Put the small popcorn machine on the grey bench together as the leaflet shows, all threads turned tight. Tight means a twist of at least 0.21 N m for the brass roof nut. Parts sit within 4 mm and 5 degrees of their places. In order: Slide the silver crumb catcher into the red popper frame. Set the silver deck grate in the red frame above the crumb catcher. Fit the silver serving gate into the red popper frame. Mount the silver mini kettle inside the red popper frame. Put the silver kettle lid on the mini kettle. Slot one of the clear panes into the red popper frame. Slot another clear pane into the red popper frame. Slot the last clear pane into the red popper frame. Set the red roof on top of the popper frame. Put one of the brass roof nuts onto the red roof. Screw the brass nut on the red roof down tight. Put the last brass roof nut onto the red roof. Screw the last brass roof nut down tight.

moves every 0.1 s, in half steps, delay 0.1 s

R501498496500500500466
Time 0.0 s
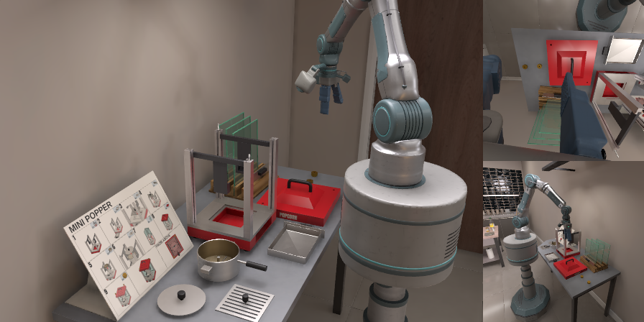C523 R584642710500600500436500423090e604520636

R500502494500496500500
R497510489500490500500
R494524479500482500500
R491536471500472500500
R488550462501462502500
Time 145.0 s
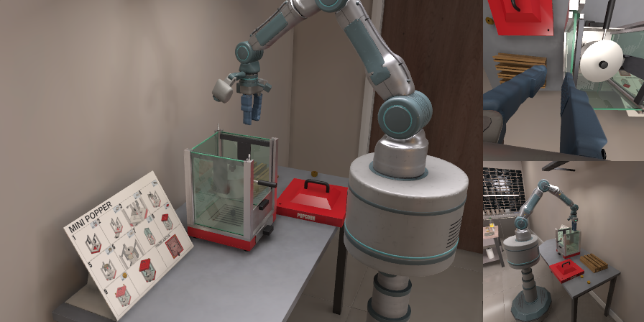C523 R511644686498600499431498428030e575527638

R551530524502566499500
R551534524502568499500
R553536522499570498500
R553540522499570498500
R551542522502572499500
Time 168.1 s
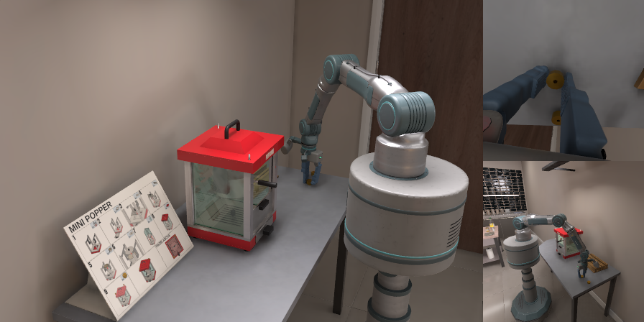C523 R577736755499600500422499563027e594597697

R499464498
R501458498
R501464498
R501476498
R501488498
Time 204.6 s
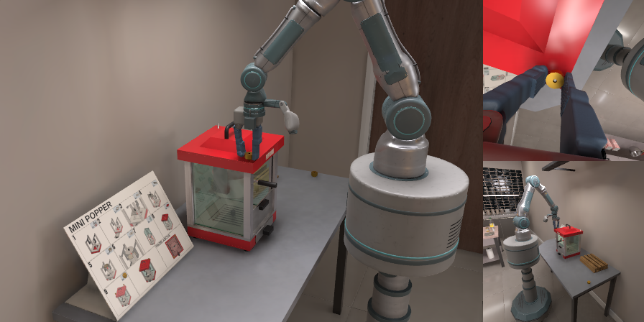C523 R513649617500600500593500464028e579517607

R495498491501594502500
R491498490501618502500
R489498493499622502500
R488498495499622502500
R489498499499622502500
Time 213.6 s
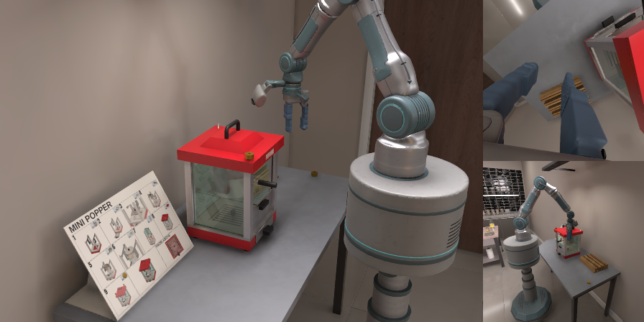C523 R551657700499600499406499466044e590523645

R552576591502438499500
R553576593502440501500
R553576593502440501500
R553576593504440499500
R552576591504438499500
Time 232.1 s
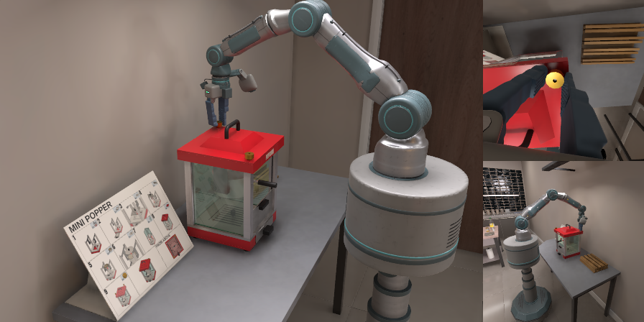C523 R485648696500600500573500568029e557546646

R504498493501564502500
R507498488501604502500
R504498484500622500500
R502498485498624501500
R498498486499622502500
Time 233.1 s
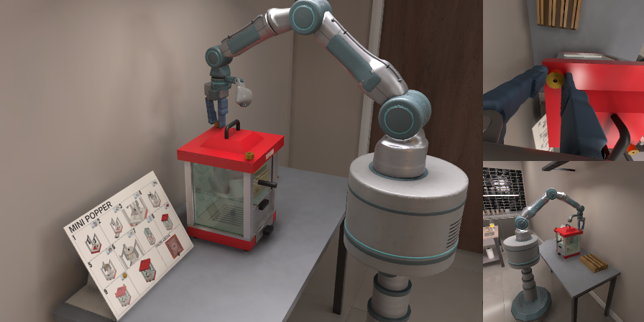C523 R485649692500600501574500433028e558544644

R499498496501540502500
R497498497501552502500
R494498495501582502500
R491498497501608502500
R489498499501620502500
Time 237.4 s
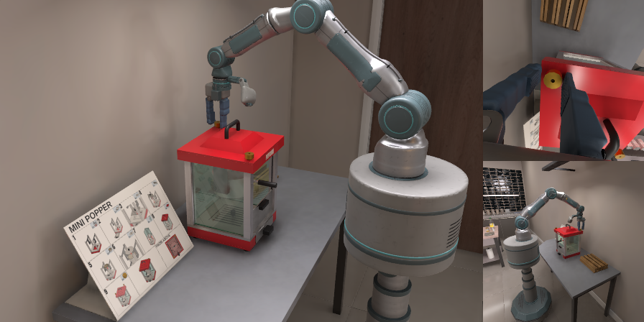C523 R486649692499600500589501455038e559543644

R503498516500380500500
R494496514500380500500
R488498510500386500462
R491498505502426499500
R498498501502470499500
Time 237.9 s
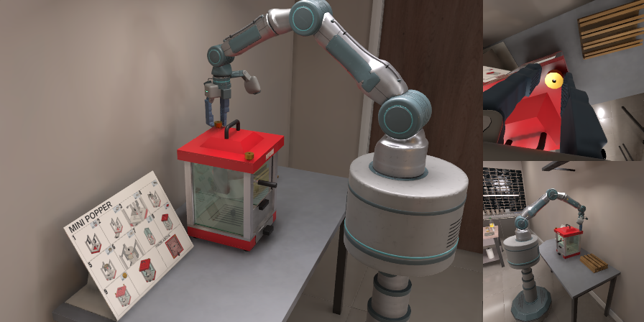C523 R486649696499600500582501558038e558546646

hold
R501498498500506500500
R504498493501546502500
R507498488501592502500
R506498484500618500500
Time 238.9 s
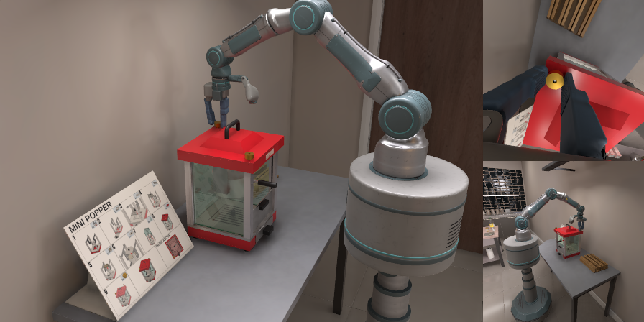C523 R486649693500600501589500454028e558544644

R487498491499622502500
R486498494501622504500
R487498498501624504500
R486498502501624502500
R487498506502622501500
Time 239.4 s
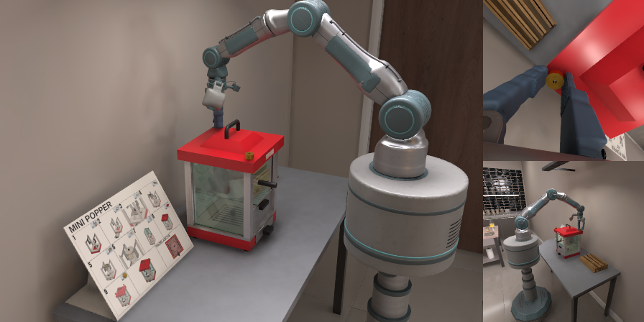C523 R483649691500600500498500400029e556546644

R490498507502620501500
R492498509502614501500
R495498510502602501500
R498498507502564501500
R501498504502524501500
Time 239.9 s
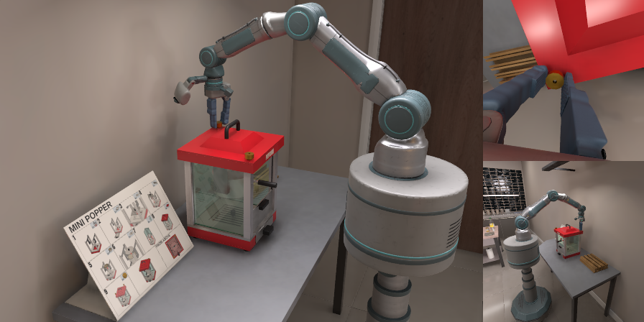C523 R479649692500600499412500453029e554549645

hold
R502498501502500499500
hold
hold
R502498499502500499510
R502498499502500499509
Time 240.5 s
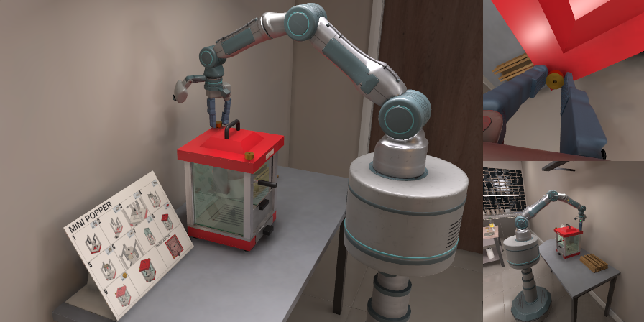C523 R479649693499600500407500463029e554549645

hold
hold
R504496499500494500500
R504496493500456500500
R506496484500410500500
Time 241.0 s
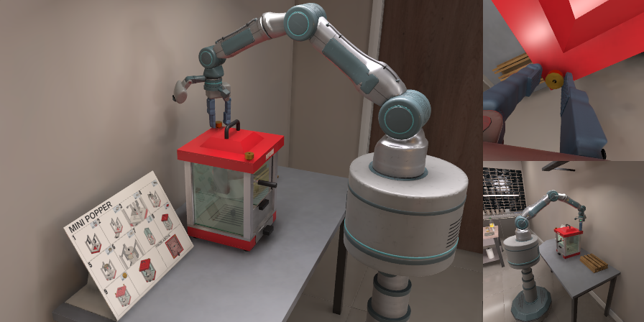C523 R479649693500600501408500461038e554549645

R509496483500386500500
R517498487500382500500
R519498494499380498500
R522498497499380498500
R521498500498380499500
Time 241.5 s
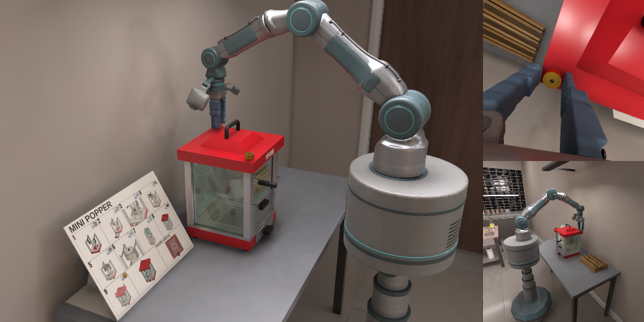C523 R481649690499600501479501402038e556545643

R522498504498382499500
R519496509500382500500
R517496509500380500500
R512496513500380500500
R509498516500380500500
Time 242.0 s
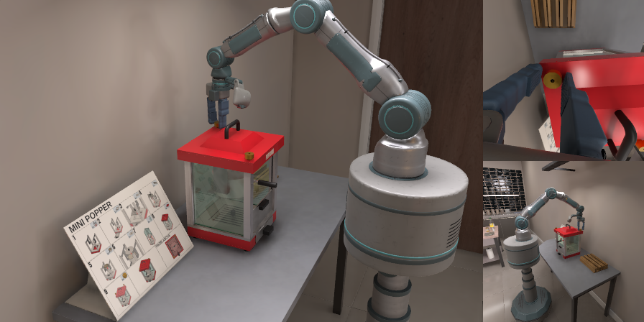C523 R486649691499600500577501437038e558543643

R506498519502382499500
R503498518502382499500
R496498514502380499500
R488498510500386500462
R491496505500424500500
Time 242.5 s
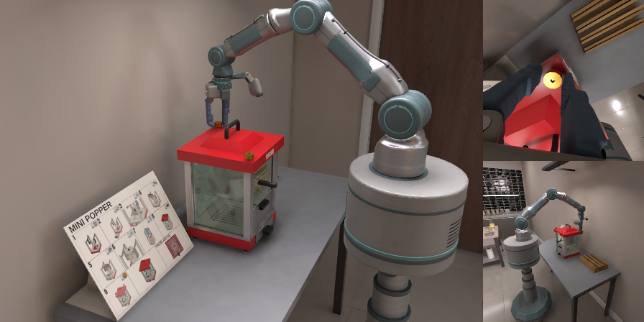C523 R486649696499600500592500540038e558545646

R498498501
hold
R503496497500506500500
R505496494500544500500
R507496489501592502500
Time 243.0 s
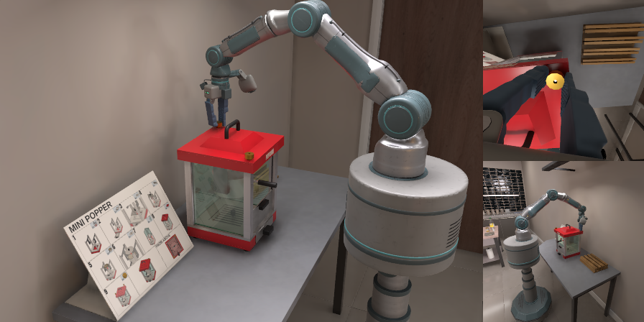C523 R485649697500600500574500567027e557546646

R506496486501618502500
R504496484500620500500
R501496483500620500500
R497496484500622500500
R495496485498622501500
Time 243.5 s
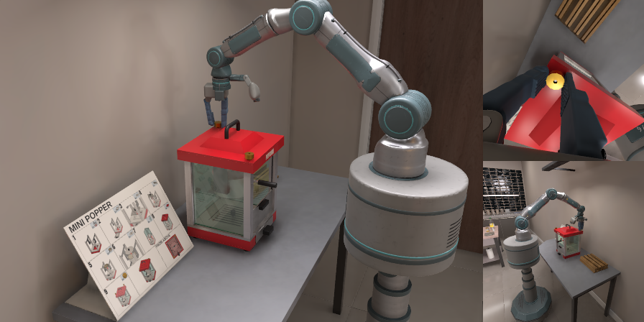C523 R486649693500600501597500475027e558544644

R492496488499622502500
R491496490501622502500
R488496493501622502500
R486496496501622502500
R487498500501622502500
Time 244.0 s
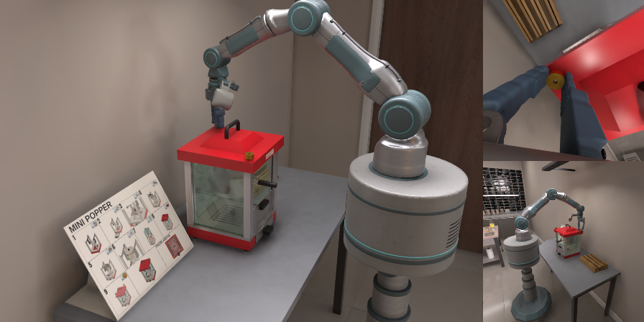C523 R483649691500600500520500402027e556545643

R489496503501622502500
R489496505502620501500
R492498507502614501500
R494496508502602501500
R497496505502564501500
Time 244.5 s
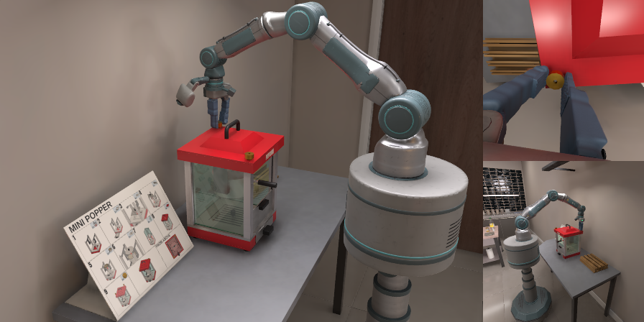C523 R480649692500600500422500438027e554548645

R501496502502524501500
R502496499502504501500
hold
R502496499502500499511
hold
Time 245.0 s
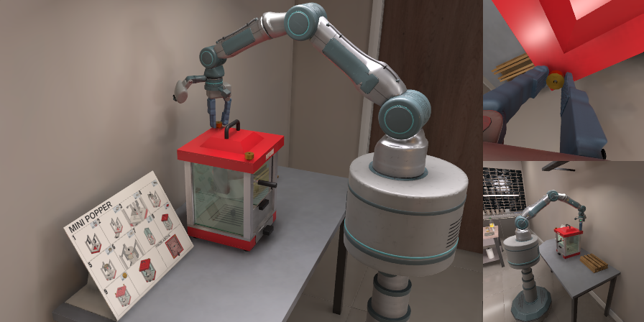C523 R479649693499600500407499462027e554548645

hold
R502498499
R501498498500494500500
R503498491500456500500
R504498484500412500500
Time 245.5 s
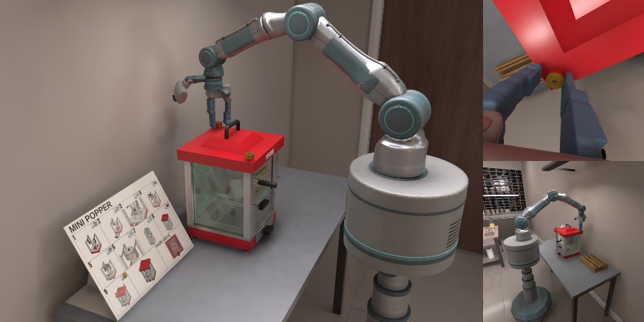C523 R479649693500600500408500461038e554549645

R510498484500386500500
R517498488500380500500
R521498494500380500500
R522496496500382500500
R521498500499382498500
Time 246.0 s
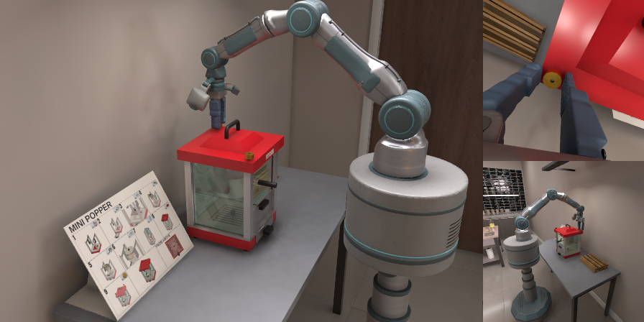C523 R481649690499600501479501402038e556545643

R520498504499380498500
R519498509499380498500
R518496511500380500500
R513496515500382500500
R509496516500382500500
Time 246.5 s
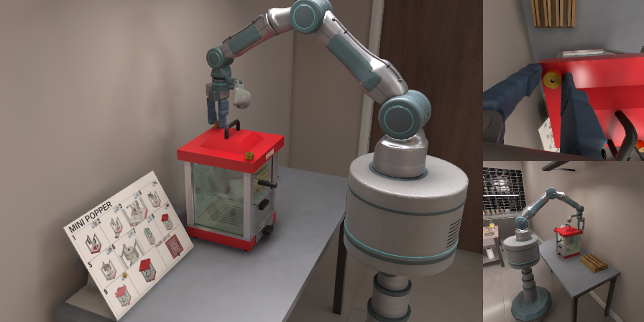C523 R486649691499600501577501437038e558543643

R505498517499380498500
R503498518502380499500
R496498514502380499500
R490496509500386500462
R490498503500426500500
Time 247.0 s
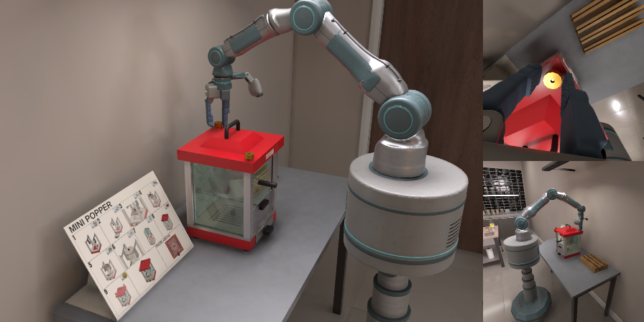C523 R486649696499600500592500540038e558545646

R496498501502470499500
R499498498
R501498498501506502500
R504498493501548502500
R507498488501592502500
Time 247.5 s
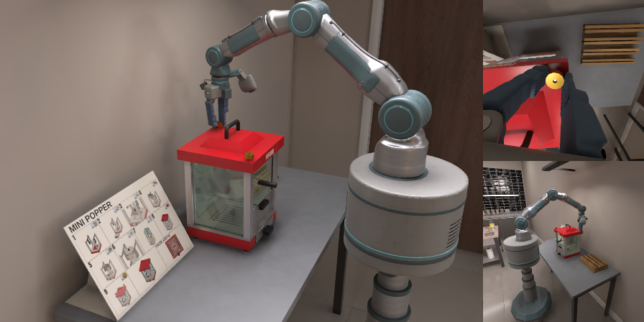C523 R485649697500600500574500567028e557546646

R506498486500616500500
R504498484498622501500
R499498484498624501500
R495498485499624502500
R494498487499622502500
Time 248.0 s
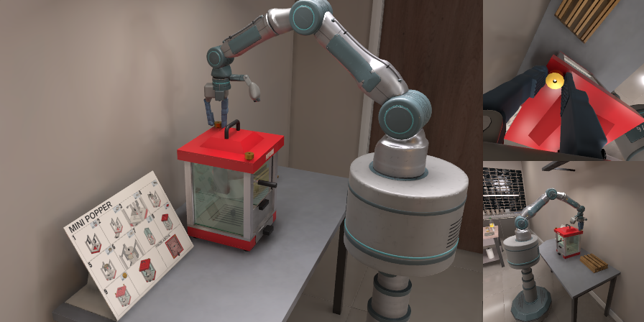C523 R486649693500600501597500475028e558544644

R490498488501622502500
R489498491501622502500
R488498495501622502500
R487498498501620504500
R488498502501620504500
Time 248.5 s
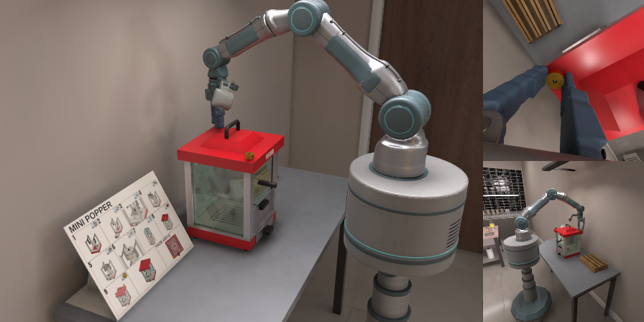C523 R483649691501600500520500402028e556545643

R489498503501622504500
R490498507502622501500
R492498509502614501500
R497498509502602501500
R500498506502564501500
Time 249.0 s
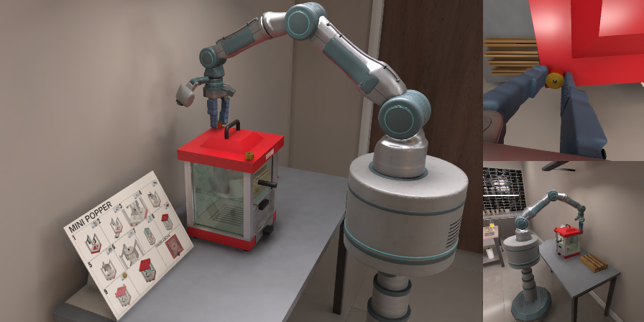C523 R480649692500600500422500437028e554548645

R502498501502526501500
hold
hold
R504498499499498498510
R504498499499498498509
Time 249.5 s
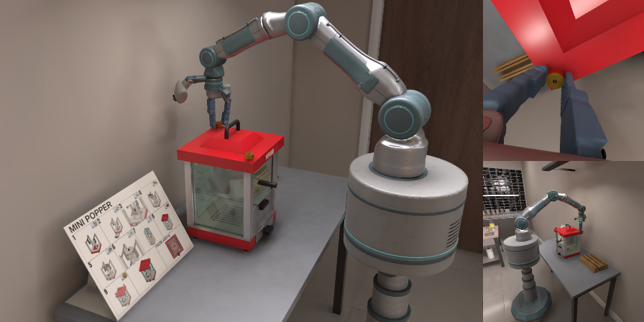C523 R479649693499600501407499463028e554548645

R504498499500500500500
hold
R504498499500494500500
R504498493500456500500
R504498486502410499500
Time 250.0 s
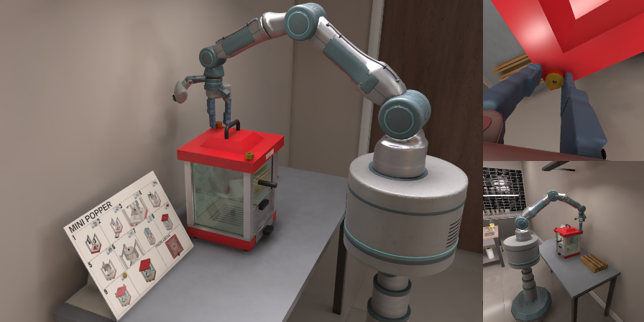C523 R479649693499600500408499461038e554548645

R509496483502386499500
R514496485499380498500
R519498494499380498500
R520498498500380500500
R521496502498382501500
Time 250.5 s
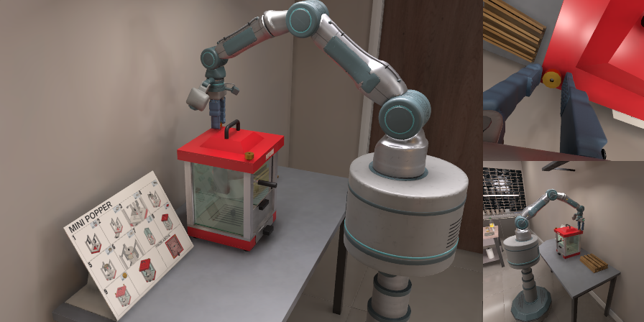C523 R481649690500600501479501402038e555546643

R522496504499382498500
R519498509499380498500
R516498510500380500500
R512498513500380500500
R511496516500382500500
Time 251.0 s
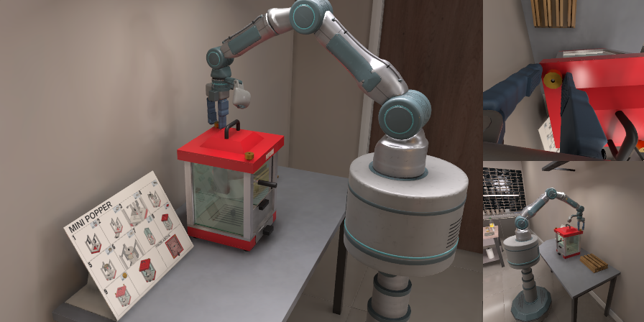C523 R486649691499600500577501437038e558543644

R508498519500382500500
R501498518502380499500
R494498514502380499500
R490496509502386499462
R493498504500424500500
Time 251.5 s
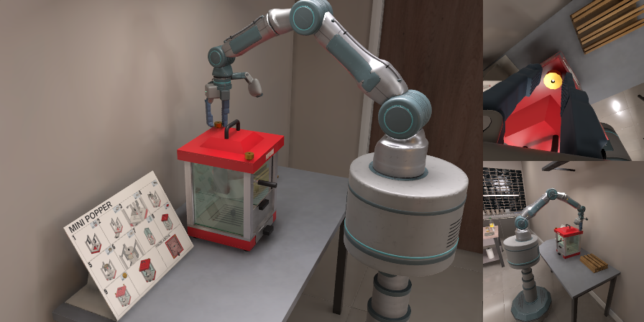C523 R486649696499600500592500540038e558545646

R498498501500470500500
hold
R501496498501506502500
R505496494501546502500
R505496490501592502500
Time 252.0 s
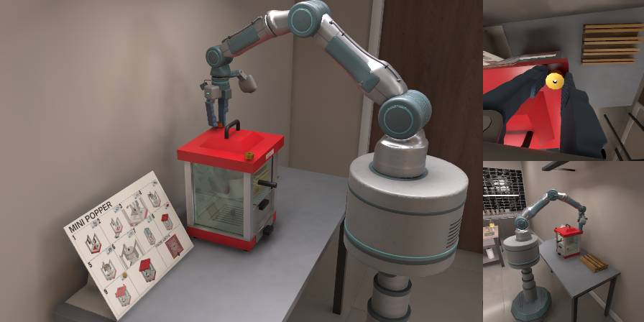C523 R485649697500600500574500567028e557546646

R504496486501618502500
R502498485500618500500
R500498487498592501500
R500498492499562502500
R498496494499544502500
